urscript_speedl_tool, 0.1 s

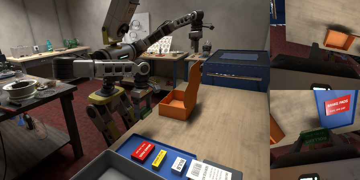R 15 378 670, 0 100 -1, -57 -1 -82, 83. L 386 189 1089, 5 100 -3, -55 0 -84, 0. Base. Camera 508, -2 37 93, 100 6 0

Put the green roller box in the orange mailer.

speedl(in_tool([0.005, -0.231, -0.006, 0.07, -0.01, -0.14]), a=5) # right
rq_move(71) # right
speedl(in_tool([0.000, 0.000, 0.000, 0.00, 0.00, 0.00]), a=5) # left
rq_move(255) # left
set_base([0.000, 0.000, 0.00])
